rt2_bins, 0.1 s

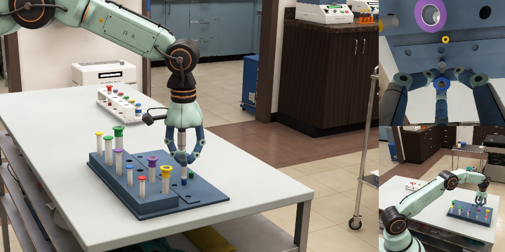R 563 -385 75, 3 -1 -100, 57 82 1, 8, tips 0 -12 145, 10 6 144, -11 5 145. Base. Camera 1 -1417 540, 46 83 -31, 88 -48 2

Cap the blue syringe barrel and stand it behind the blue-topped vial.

0 128 128 137 128 128 128 246 128 126 129 129 129 130 126 129 130 128 128 128
